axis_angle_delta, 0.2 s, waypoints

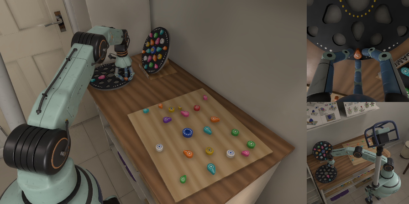R 434 518 30, 0 2 -100, 100 -2 0, 26, tips 0 -21 146, 18 10 146, -18 11 145. Base. Camera 67 -451 721, 37 66 -66, 85 -52 -5

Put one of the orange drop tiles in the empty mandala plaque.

position: 0.0 0.0 0.7; gripper: 3.0; thumb: 0.0 -0.1 0.0; index: 0.1 0.0 0.0; middle: -0.3 0.2 0.0
base: 0.0 0.0 0.0
